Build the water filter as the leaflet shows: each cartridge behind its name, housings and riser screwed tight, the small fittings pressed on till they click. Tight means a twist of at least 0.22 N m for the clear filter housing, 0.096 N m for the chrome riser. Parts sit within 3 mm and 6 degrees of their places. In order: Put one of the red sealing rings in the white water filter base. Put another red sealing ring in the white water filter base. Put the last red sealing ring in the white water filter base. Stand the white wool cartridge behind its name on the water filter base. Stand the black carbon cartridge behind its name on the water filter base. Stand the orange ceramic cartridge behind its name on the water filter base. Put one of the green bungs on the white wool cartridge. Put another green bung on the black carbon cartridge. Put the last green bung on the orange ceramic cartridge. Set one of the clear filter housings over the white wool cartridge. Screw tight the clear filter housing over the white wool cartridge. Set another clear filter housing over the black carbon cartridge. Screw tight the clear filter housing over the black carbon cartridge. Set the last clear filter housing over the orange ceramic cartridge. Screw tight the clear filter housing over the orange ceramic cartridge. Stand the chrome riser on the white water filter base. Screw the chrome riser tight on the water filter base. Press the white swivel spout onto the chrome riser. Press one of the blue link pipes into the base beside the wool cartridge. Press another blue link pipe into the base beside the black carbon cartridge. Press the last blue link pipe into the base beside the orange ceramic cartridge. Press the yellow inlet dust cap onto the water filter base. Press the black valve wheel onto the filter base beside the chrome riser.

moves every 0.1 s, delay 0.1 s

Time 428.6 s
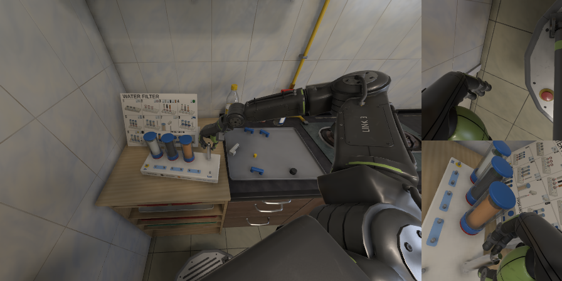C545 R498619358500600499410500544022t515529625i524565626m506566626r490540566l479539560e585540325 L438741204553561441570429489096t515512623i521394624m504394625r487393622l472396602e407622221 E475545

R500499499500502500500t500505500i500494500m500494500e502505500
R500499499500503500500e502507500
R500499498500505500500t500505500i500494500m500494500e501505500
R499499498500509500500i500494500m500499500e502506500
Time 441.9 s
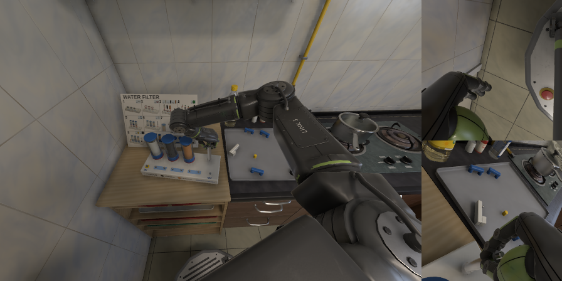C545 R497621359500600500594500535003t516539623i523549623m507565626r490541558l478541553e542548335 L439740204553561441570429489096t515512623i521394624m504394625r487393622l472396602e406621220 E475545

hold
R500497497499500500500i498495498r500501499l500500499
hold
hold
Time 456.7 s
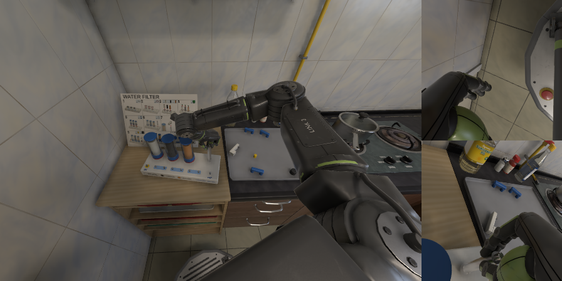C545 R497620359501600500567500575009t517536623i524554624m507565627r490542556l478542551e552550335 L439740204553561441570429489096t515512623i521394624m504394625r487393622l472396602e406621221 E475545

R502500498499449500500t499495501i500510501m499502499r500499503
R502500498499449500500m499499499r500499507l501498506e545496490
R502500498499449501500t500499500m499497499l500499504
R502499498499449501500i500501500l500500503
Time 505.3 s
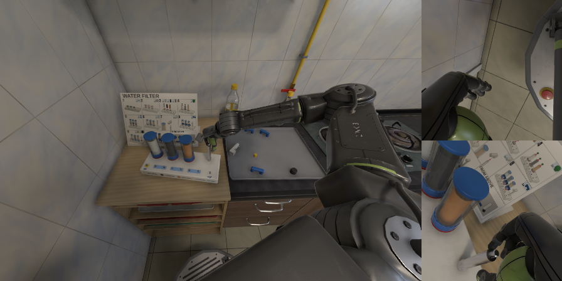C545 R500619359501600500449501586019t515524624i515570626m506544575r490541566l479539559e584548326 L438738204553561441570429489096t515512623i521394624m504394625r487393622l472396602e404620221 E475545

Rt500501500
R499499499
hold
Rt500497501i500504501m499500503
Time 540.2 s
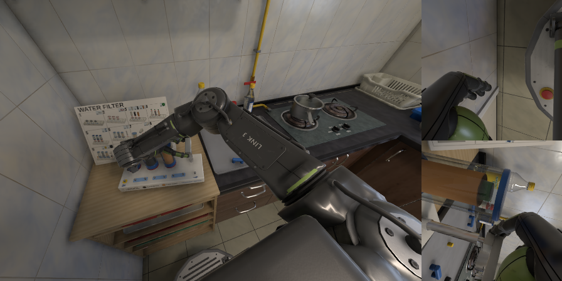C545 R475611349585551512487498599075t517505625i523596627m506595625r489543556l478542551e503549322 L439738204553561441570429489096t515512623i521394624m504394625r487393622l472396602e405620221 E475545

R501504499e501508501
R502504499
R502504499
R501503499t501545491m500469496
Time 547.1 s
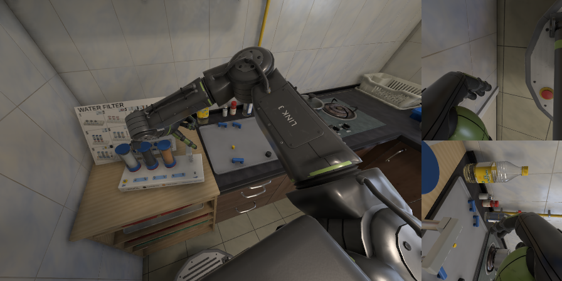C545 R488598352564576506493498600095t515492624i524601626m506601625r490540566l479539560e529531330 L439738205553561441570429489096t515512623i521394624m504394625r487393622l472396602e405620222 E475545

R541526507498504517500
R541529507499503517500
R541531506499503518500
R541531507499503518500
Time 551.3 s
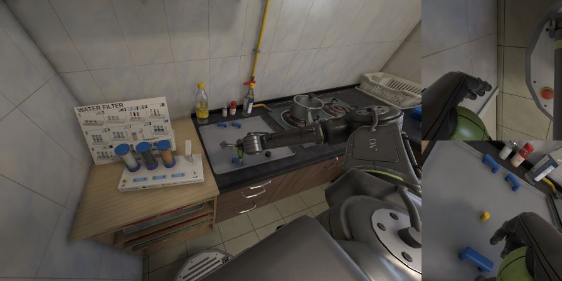C545 R536639361500600500508500600028t515518625i515578626m506544574r490540566l479539560e599557316 L438738205553561441570429489096t515512623i521394624m504394625r487393622l472396602e404620222 E475545

Rt500501499i500496499m499500500r500499500
Rt500503500i500497500m499500500r500500501
Rt500513498i501486498m500500499r500500499l500500499
R499502501500501501500t499500500i499500500m501500500r500501500l500500501
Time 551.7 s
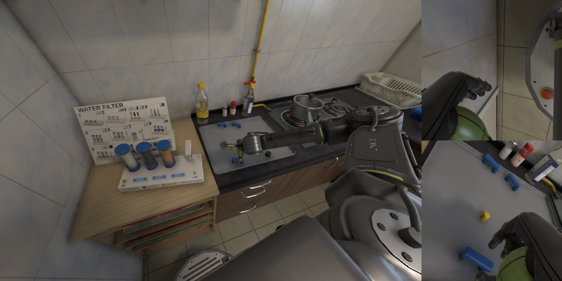C545 R536639361500600500508500600023t516520624i516573625m506544574r490540566l479539559e599557316 L438738205553561441570429489096t515512623i521394624m504394625r487393622l472396602e404620222 E475545

R498509503500502501500l500500501
R498515504500502500500m500500501r500500501
R498517502
R499514499
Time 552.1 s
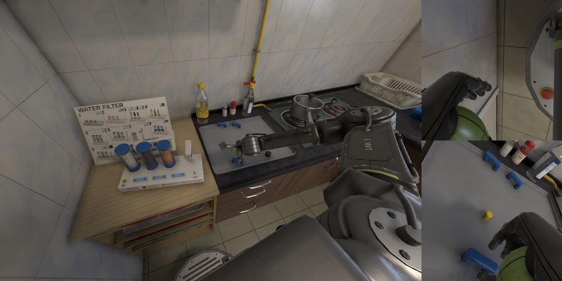C545 R535643362499600500510500600023t514521624i515572625m507544574r490540566l478539560e597558318 L438738205553561441570429489096t515512623i521394624m504394625r487393622l472396602e404620222 E475545

hold
hold
R500498499
hold
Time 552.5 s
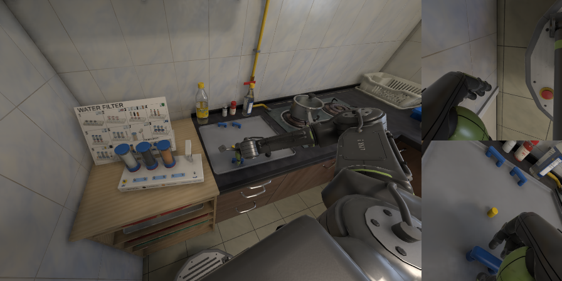C545 R535647362499600500510500599023t514520624i515573625m506544574r490540566l478539560e596560319 L438738205553561441570429489096t515512623i521394624m504394625r487393622l472396602e404620222 E475545

Rt500505500i500496500
R500499499
Rt500505500
Rt500504500i500496500
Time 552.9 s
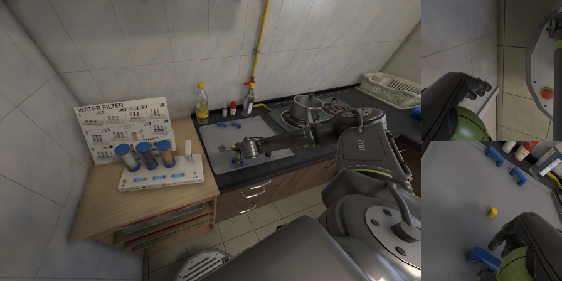C545 R535647362499600500510500599018t515524624i515570625m506544574r490540566l478539560e596560319 L438738205553561441570429489096t515512623i521394624m504394625r487393622l472396602e404620221 E475545

Rt500503500
Rt500503500i500496500
Rt500503500i500496500
Rt500504500i500496500
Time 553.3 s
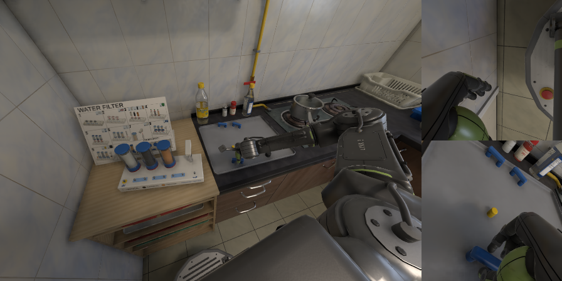C545 R535647362499600500510500599011t515529624i515565625m506544574r490540566l478539560e596560319 L438738205553561441570429489096t515512623i521394624m504394625r487393622l472396602e404620221 E475545

Rt500504500i500496500
Rt500504500i500496500
Rt500504500i500496500
Rt501504499i501496499m500500499r500500499l501500499
Rt501510496i502490496m500500497r500500497l501500498
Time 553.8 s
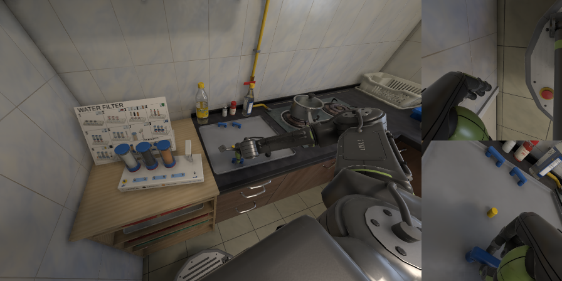C545 R535647362499600500510500599006t515532625i515562626m506544574r490540566l478539560e596560319 L438738205553561441570429489096t515512623i521394624m504394625r487393622l472396602e404620222 E475545

Rt502516494i503484494l501500497
R500494499m500500497r500500497
R499484498m500500497r500500497l501500497
R494474495m500500497r500500497
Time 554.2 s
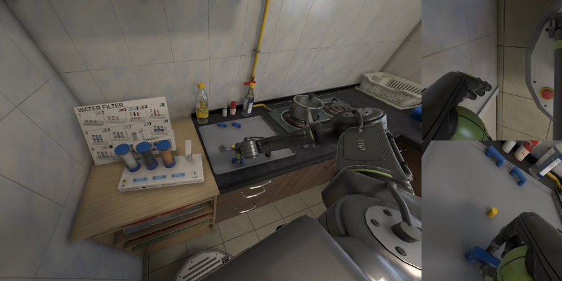C545 R535646362500600500510500600004t515533624i516561625m506544571r490540563l479539557e597559318 L438738204553561441570429489096t515512623i521394624m504394625r487393622l472396602e404620221 E475545

R485470489500499500500m500500497r500500497l500500498
R475469482m500500497r500500497l500500498e492488508
R467469476500499500500
R463470473500499500500m500500497r500501497l500501498
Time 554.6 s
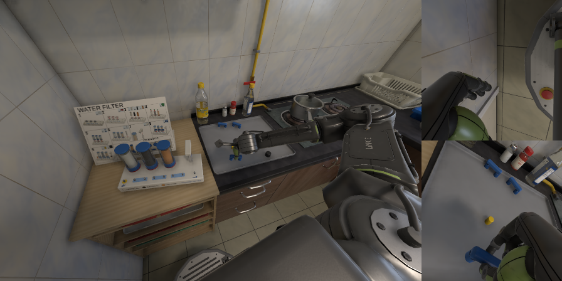C545 R528633357499600500509500600004t515533624i516561625m506544567r490540559l479539554e594555321 L438738205553561441570429489096t515512623i521394624m504394625r487393622l472396602e404620222 E475545

R461472471500498500500
R460473471m500500497e464488520
R460474471500499499500
R460474472500498499500m500501499r499501499l500501499
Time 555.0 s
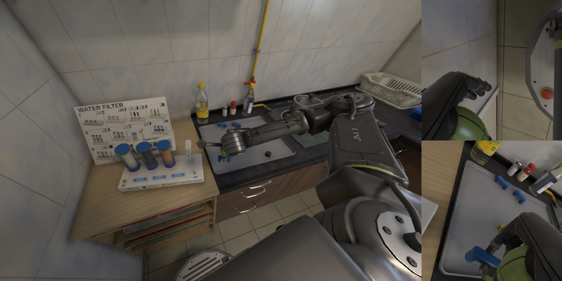C545 R511622345499600500507500600004t515533624i516561625m507544564r490541557l479540552e580551329 L438738205553561441570430489096t515512623i521394624m504394625r487393622l472396602e404620222 E475545

R459474473
R458473476500498500500e451485512
R456473479r500502499l500501500e450483509
R455473482500498500500e451484505
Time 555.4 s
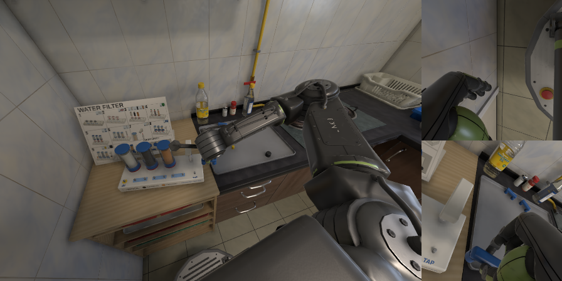C545 R493611334500600500504500600005t515533624i516561625m507545563r490542556l478541551e559545334 L439738204553561441570429489096t515512623i521394624m504394625r487393622l472396602e404620221 E475545

R455473484e451485501
R454473487500498501500e455485498
R454473490500498501500
R454473493500497500500
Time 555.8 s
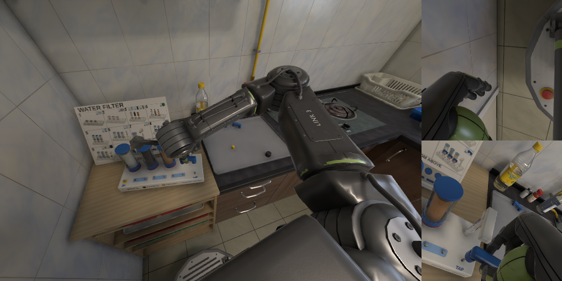C545 R476601329500600500502500600005t515533624i516561625m507545563r490543556l478542551e544540334 L439738205553561441570429489096t515512623i521394624m504394625r487393622l472396602e404620222 E475545

R453473496
R453474499500498501500
R452475501500497501500e462488485
R452481503501497501500e462490483
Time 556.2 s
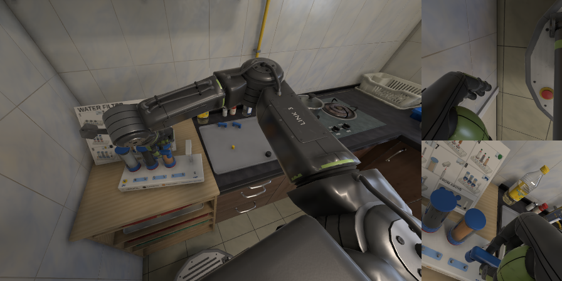C545 R453588328500600499498501600005t515533624i516561625m507545563r490543556l478542551e522534329 L439738205553561441570429489096t515512623i521394624m504394625r487393622l472396602e405620222 E475545

R452489504501497501500
R455503504501497501500
R460518504501496501500
R468532503501496501500e474530491
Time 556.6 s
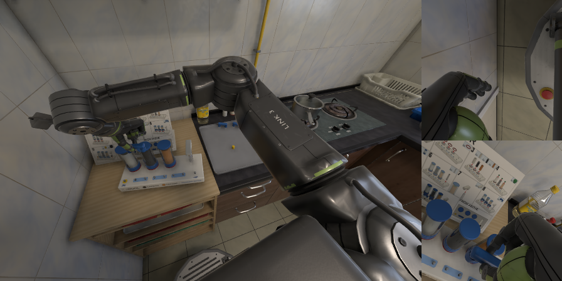C545 R435586329501600500494500600005t515533624i516561625m507545563r490543556l478542551e510534323 L439738205553561441570429489096t515512623i521394624m504394625r487393622l472396602e405620222 E475545

R476543502501497501500e478543494
R483550501500498501500e483548495
R489552500500498501500e490548495
R494553500501498501500e495549495
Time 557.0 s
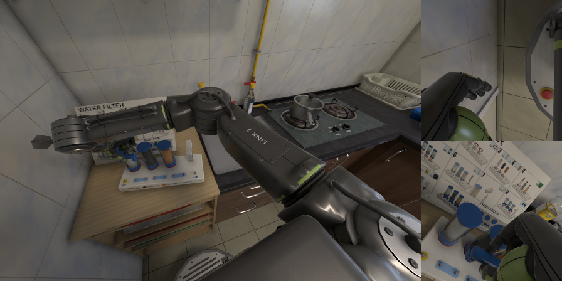C545 R422606331501600499490501599005t515533624i516561625m507545563r490543556l478542551e499555319 L439738205553561441570429489096t515512623i521394624m504394625r487393622l472396602e405620222 E475545

R497552500e496545493
R499547500501499501500e497539492
R500538499e500533492
R501526499500499501500e499523494
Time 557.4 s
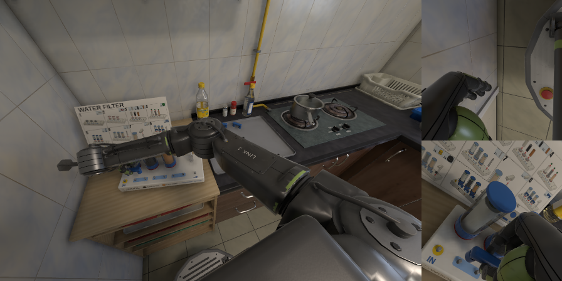C545 R420627331500600500488500599005t515533624i516561625m507545563r490543556l478542551e499572316 L439738205553561441570429489096t515512623i521394624m504394625r487393622l472396602e405620222 E475545

R502511499t503515496
hold
hold
hold
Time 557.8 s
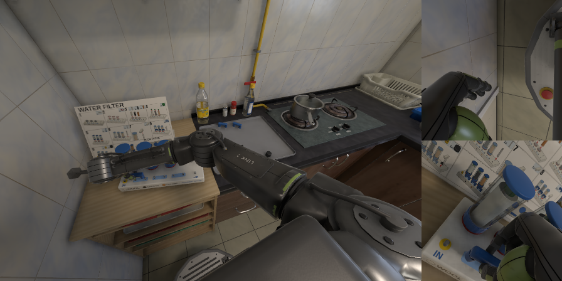C545 R420632331500600500487500599005t516533624i516561625m507545563r490543556l478542551e499574316 L439738205553561441570429489096t515512623i521394624m504394625r487393622l472396602e405620222 E475545

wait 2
R502499500
hold
R502499500
hold
